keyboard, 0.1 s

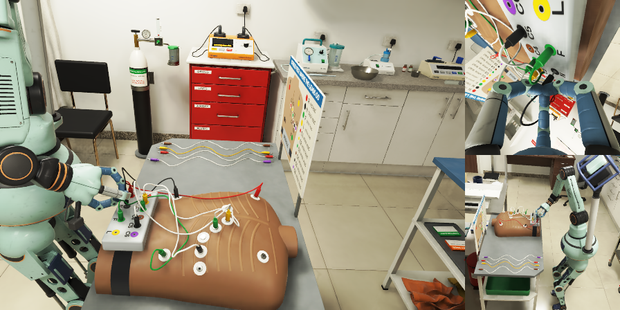R -230 477 601, 62 61 50, -74 24 62, 0, tips 0 -8 133, 7 4 131, -6 7 134. Base. Camera 631, 3 50 86, 100 -6 0

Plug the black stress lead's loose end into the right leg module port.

> x1 index -1 -1 -1 middle 1 -1 -1
